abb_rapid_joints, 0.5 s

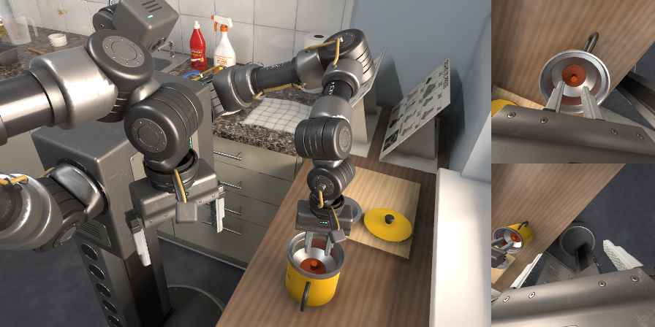R joints 153 34 -102 130 -72 55 -142, 327 -205 1198, 0 0 -100, -47 -88 0, 110. L joints 117 9 -109 106 -68 21 117, 475 65 983, 0 0 -100, -94 -35 0, 32. Torso joints 687. Base. Camera 592 -495 1629, -38 70 -60, 88 48 1
T_ROB_R: MoveAbsJ [153.3,34.0,-101.8,129.9,-72.2,55.1,-142.4], vmax, fine, tool0;
T_ROB_R: g_MoveTo 110.0;
T_ROB_L: MoveAbsJ [116.6,9.0,-109.2,106.4,-68.4,21.0,117.2], vmax, fine, tool0;
T_ROB_L: g_MoveTo 32.2;
Set_torso [687.2];
Set_base [0.0,0.0,0.0];

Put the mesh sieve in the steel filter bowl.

T_ROB_R: MoveAbsJ [153.5,33.9,-101.9,129.7,-72.4,55.3,-142.7], vmax, fine, tool0;
T_ROB_L: MoveAbsJ [122.0,22.1,-110.9,114.1,-70.5,23.7,110.9], vmax, fine, tool0;
Set_torso [685.8];
Set_base [-0.1,0.0,0.0];
